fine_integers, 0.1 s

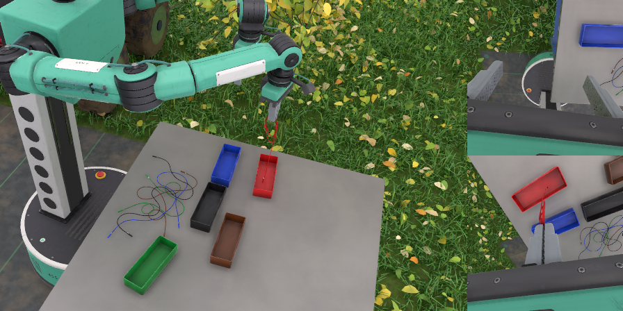R 735 -17 275, 0 0 -100, -13 -99 0, 1. L 578 168 261, 0 0 -100, 0 -100 0, 110. Camera 979 -1070 1137, -22 69 -69, 92 39 8
73531,-1676,27451,31309,-2024,10,104,57783,16788,26137,-31414,-9,42,11000

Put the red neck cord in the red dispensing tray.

73402,-472,23712,31324,-2016,43,66,57797,16770,26123,-31408,-11,30,11000
